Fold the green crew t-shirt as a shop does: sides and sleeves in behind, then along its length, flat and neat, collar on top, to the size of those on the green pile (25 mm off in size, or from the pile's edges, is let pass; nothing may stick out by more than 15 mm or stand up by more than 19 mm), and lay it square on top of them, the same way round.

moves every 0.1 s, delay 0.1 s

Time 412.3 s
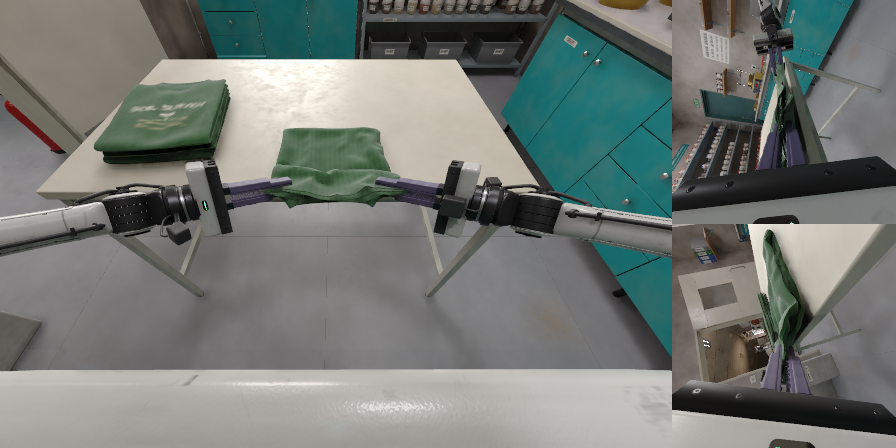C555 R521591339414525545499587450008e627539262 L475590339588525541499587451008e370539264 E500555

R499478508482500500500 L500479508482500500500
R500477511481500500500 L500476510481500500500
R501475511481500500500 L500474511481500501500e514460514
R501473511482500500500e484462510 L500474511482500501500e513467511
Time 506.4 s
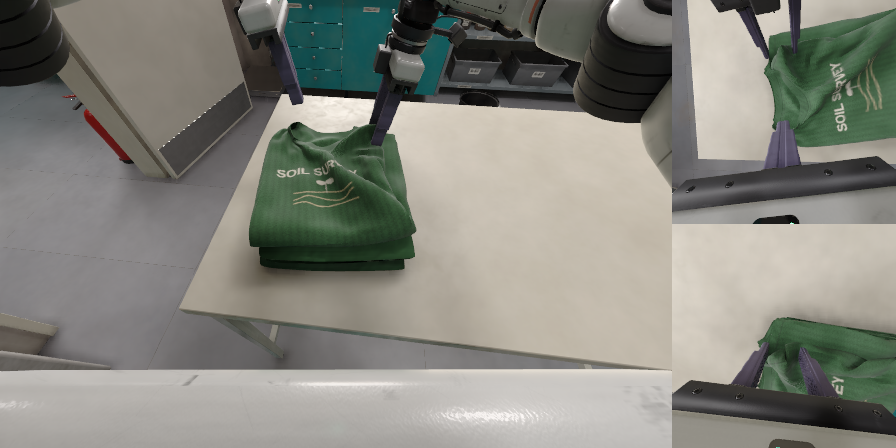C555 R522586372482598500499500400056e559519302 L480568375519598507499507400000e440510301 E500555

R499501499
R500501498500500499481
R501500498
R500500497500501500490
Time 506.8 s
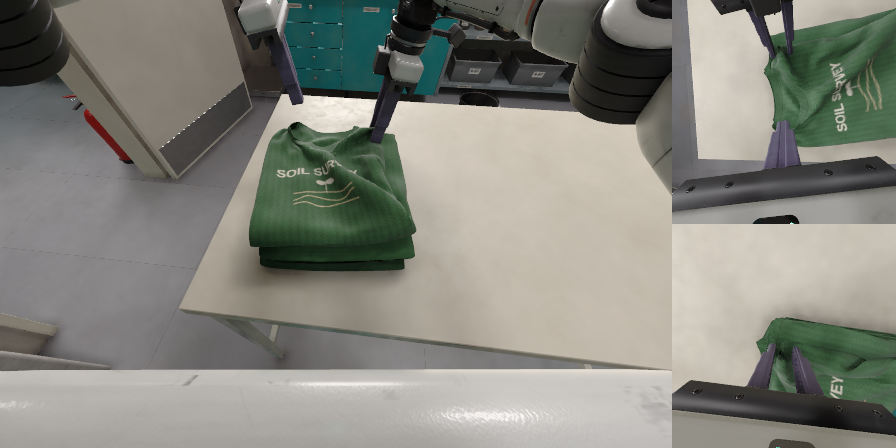C555 R522586371483599499499499400031e560518301 L480568375519598507499507400000e440510301 E500555

R500500497
R500500497500500500490
R500500497500500500490
R500500497500500500495
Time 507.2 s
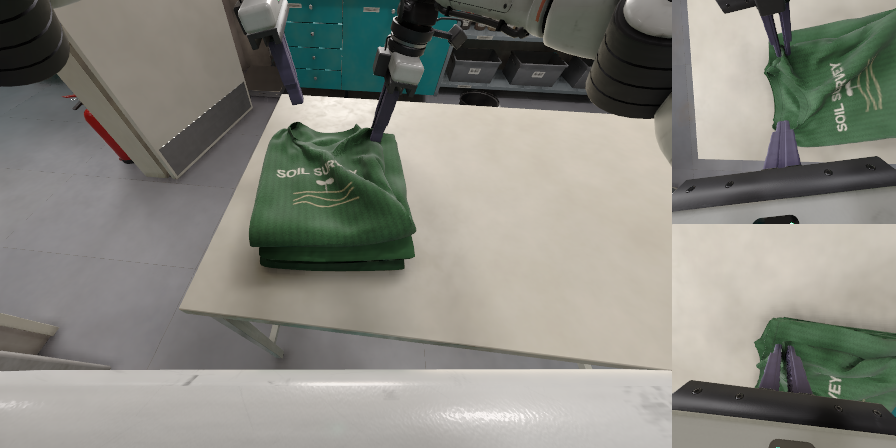C555 R522586370483599500498499400011e562517301 L480568375519598507499507400000e440510300 E500555

R500500498500500500495
R500500498
R500500497
hold
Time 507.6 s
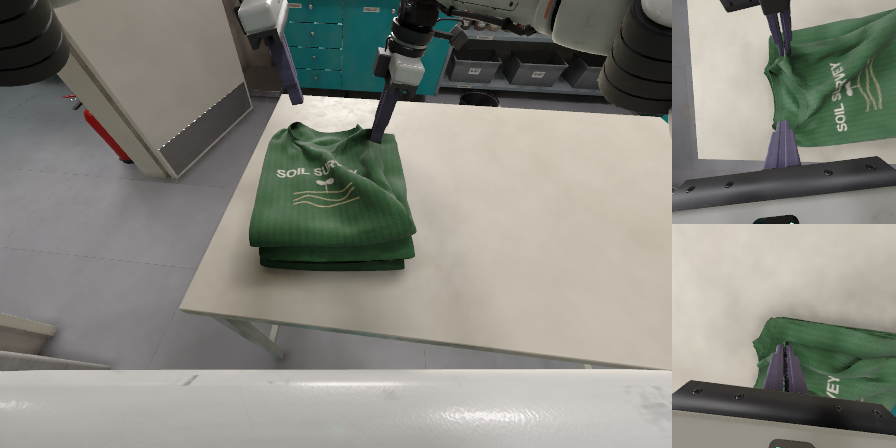C555 R522586369483599500498499400004e564515301 L480568375519598507499507400000e440510300 E500555

hold
R500500499
hold
hold
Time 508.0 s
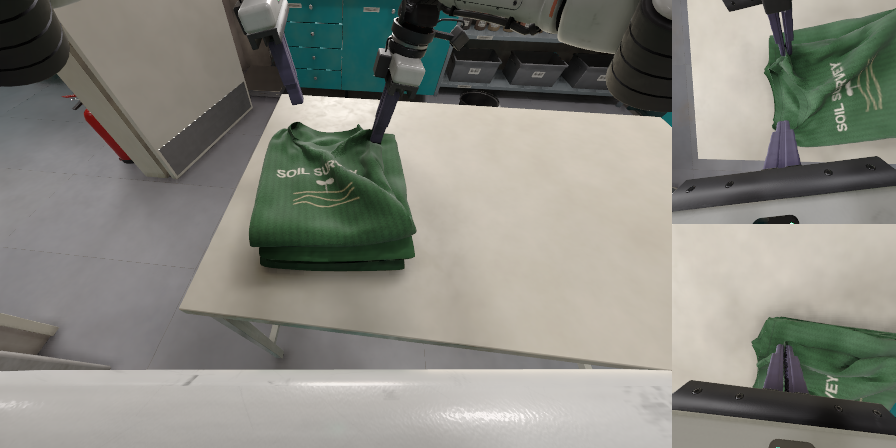C555 R522586369483599500498499400004e565515301 L480568375519598507499507400000e440510300 E500555

hold
R500500500500499501500
R501499500
R502498500
R503497500
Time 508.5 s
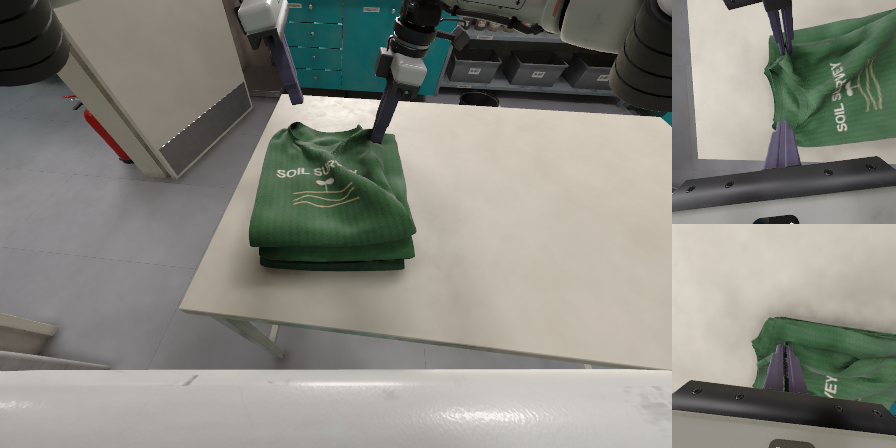C555 R523586369482598500499500400004e565515300 L480568375519598507499507400000e440510300 E500555

R504496500
R505497500
R505498500
R505499500
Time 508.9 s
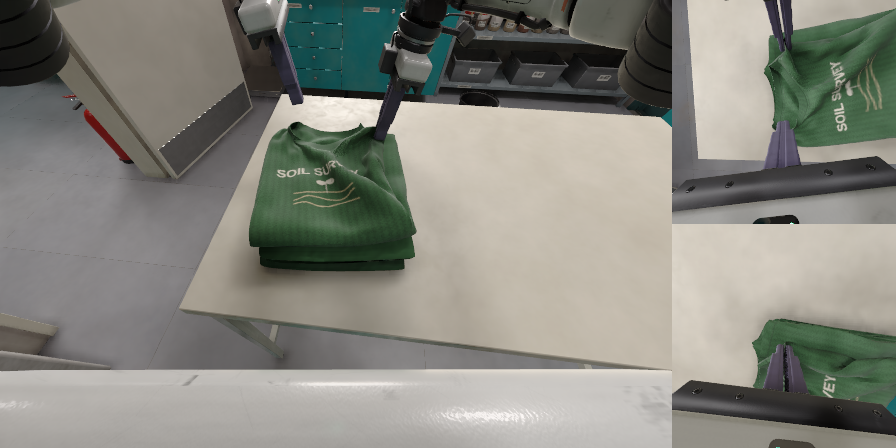C555 R524584369482598500499500400004e567514300 L480568375519598507499507400000e440510301 E500555

R506500500
R506500500
R507499500
R508499500
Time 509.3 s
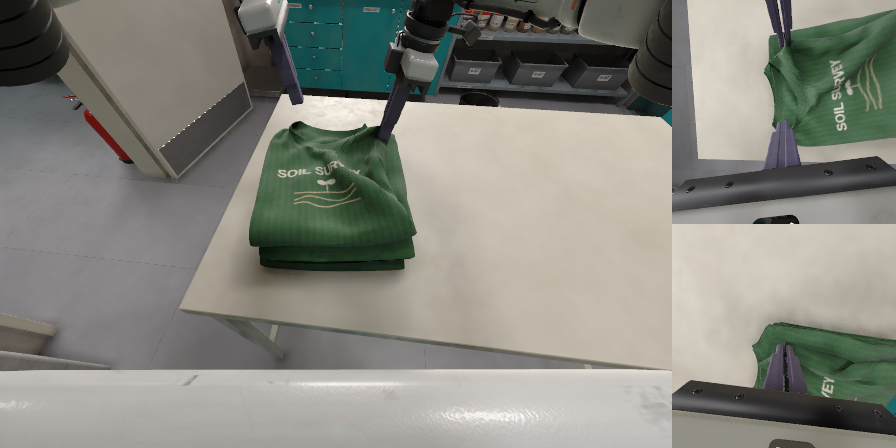C555 R527584369482598500499499400004e569514300 L480568375519598507499507400000e440510300 E500555

R508500501
R507500501
R506500500
R504500500
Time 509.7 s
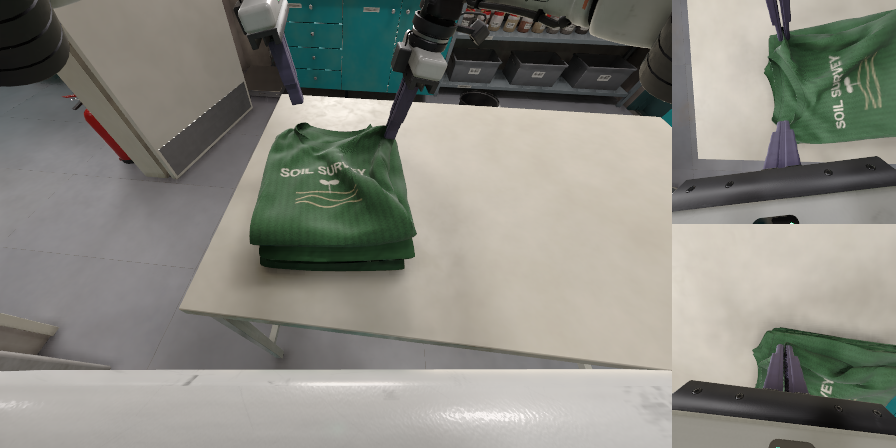C555 R530584369482598500499499400004e571514299 L480568375519598507499507400000e440510300 E500555

hold
R501500500
hold
hold
L501500498501501500500
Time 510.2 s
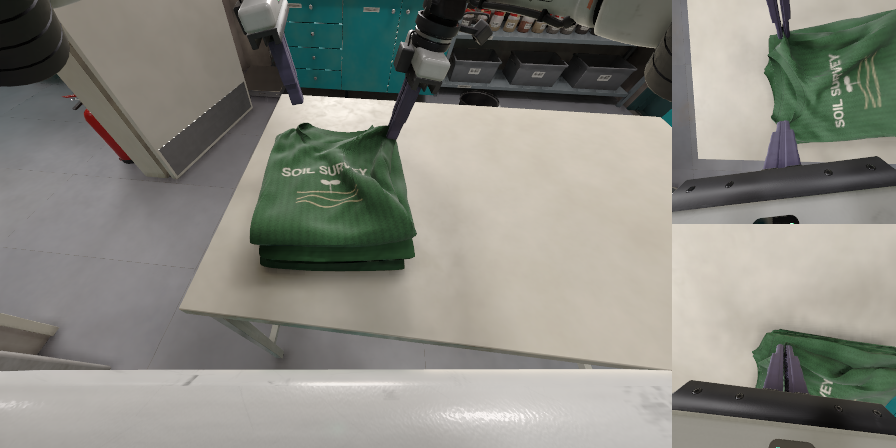C555 R531584369482598500499499400004e571514299 L480568375519598507499507400000e440510301 E500555

L502500494500501500510
L503499490500500500508
L505498486500500499511
L506498482
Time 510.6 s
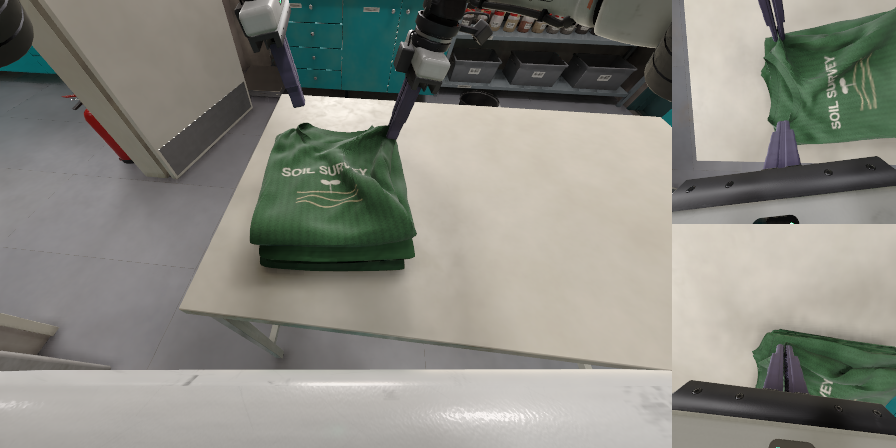C555 R531584369482598500499499400004e571514299 L481567370520598507499507400000e434505299 E500555

L508498478499500498518e484484492
L511498473498500498500
R500500500501500500500 L512498470498500498516
L513498469499500498500
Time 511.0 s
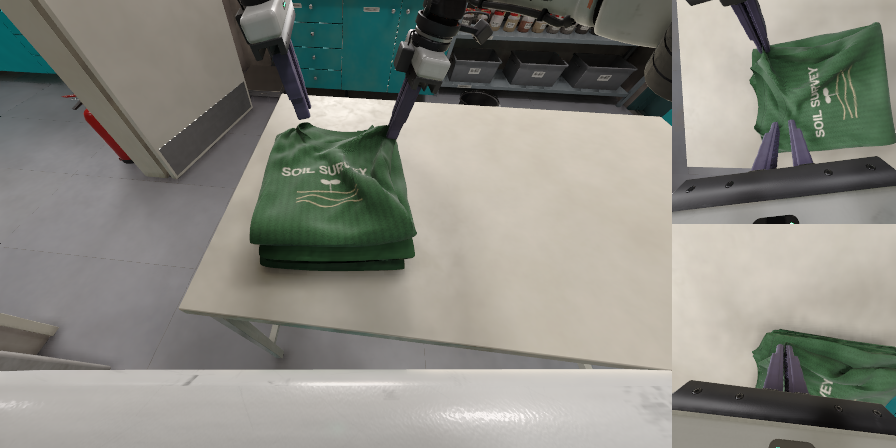C555 R531584369482598500499500400004e571514299 L486566359522597506499506400024e426498295 E500555

L515499469499501498506
L516499469498501498500
L517500470498500498505
L518500471498500498500
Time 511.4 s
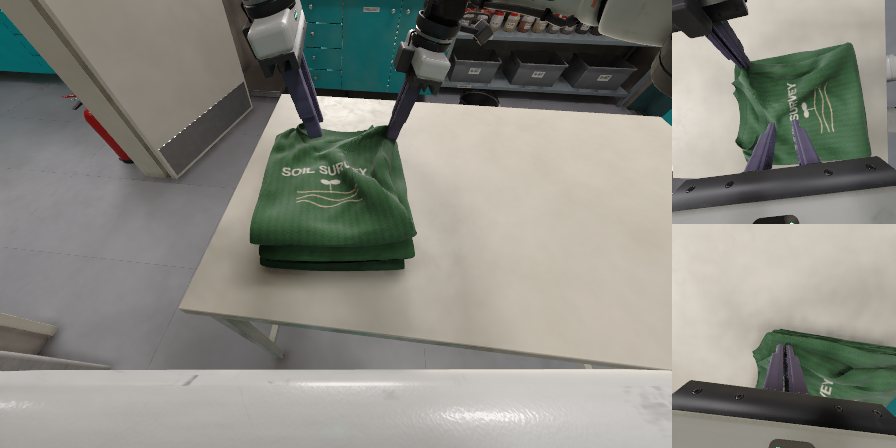C555 R531584369482598500499500400004e572513299 L493566345525597504499505400035e422493291 E500555

L519500471498500498505
L521501471498500497500
L524502472499500497504
L525503473499501498500
